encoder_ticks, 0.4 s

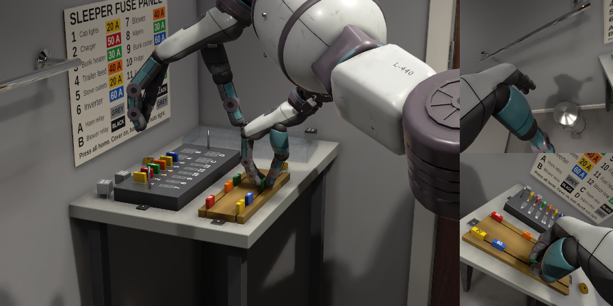R joints 4 24 2 118 7 -81 32, 546 -378 861, 0 0 -100, 92 -40 0, 3, tips 22 47 153, 33 71 154, 9 70 154. L joints 67 28 -61 109 34 -95 62, 681 5 1100, 0 0 -100, -100 0 0, 119, tips 21 13 152, 30 -130 154, 6 -130 154. Torso joints 569. Base. Camera 625 1117 1408, 0 -95 -31, -100 1 -1
2088,2325,2068,3385,2123,1125,2407,3,22,47,153,33,71,154,9,70,154,2816,2367,1351,3285,2438,968,2759,119,21,13,152,30,-130,154,6,-130,154,569,0,0,2048

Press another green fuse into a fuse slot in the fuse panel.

2091,2326,2068,3388,2124,1119,2407,0,25,70,143,31,59,149,8,58,148,2816,2367,1351,3285,2438,969,2759,119,21,13,152,30,-130,154,6,-130,154,569,0,0,2048
